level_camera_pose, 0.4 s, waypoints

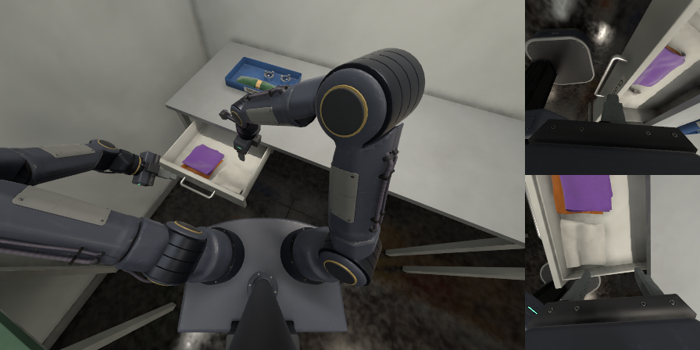R -57 560 397, -7 99 14, 44 -10 89, 80. L -349 609 301, 49 86 12, 8 -18 98, 0. Base. Head 0 63. Camera 1487, 0 89 45, 100 0 0
R486640349493599514544490589080 L413652325549586512508482598000 B500500500 E500500

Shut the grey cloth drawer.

R521633352497599511547491588080 L419670311561577520491482598000
